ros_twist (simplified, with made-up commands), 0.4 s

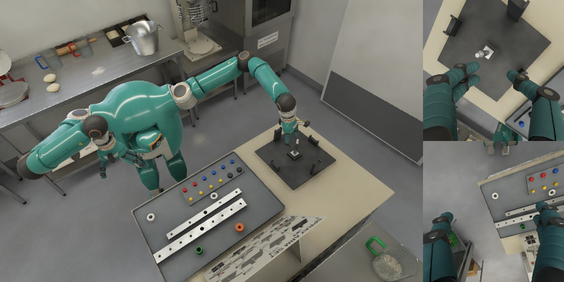R 365 -71 328, 0 0 -100, 0 100 0, 126, tips 0 -75 146, 12 74 147, -12 74 147. L 350 640 167, 4 21 -98, 75 -65 -11, 43, tips 0 30 146, 12 -30 147, -12 -29 147. Base. Camera 999 162 1099, -64 11 -76, 29 95 -10

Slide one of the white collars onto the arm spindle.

right_twist: {linear: {x: 0.000, y: 0.000, z: 0.000}, angular: {x: 0.00, y: 0.00, z: 0.00}}
right_gripper: {position: 0.126}
right_thumb: {thumb_x: 0.000, thumb_y: 0.000, thumb_z: 0.000}
right_index: {index_x: 0.000, index_y: 0.000, index_z: 0.000}
right_middle: {middle_x: 0.000, middle_y: 0.000, middle_z: 0.000}
left_twist: {linear: {x: 0.037, y: -0.227, z: -0.049}, angular: {x: -0.10, y: 0.09, z: -0.47}}
left_gripper: {position: 0.043}
left_thumb: {thumb_x: 0.000, thumb_y: 0.000, thumb_z: 0.000}
left_index: {index_x: 0.000, index_y: 0.000, index_z: 0.000}
left_middle: {middle_x: 0.000, middle_y: 0.000, middle_z: 0.000}
cmd_vel: {linear: {x: 0.000, y: 0.000}, angular: {z: 0.000}}
